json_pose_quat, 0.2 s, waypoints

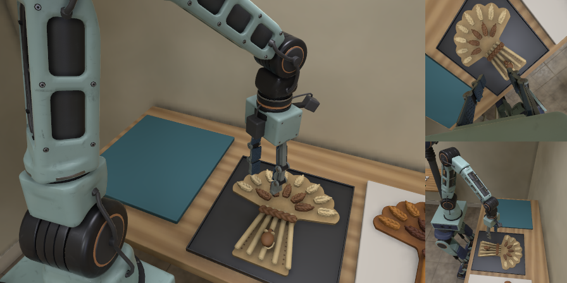R 373 -174 186, 2 0 -100, -52 -85 -1, 60. Base. Camera -148 -301 674, 72 35 -60, 43 -90 -1
{"arm": {"position": [0.373, -0.174, 0.186], "rotation": [0.004, -0.963, 0.271, -0.008], "gripper": 0.060}, "base": [0.000, 0.000, 0.000]}

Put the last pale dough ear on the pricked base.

{"arm": {"position": [0.348, -0.192, 0.210], "rotation": [-0.001, -0.992, 0.130, -0.005]}}
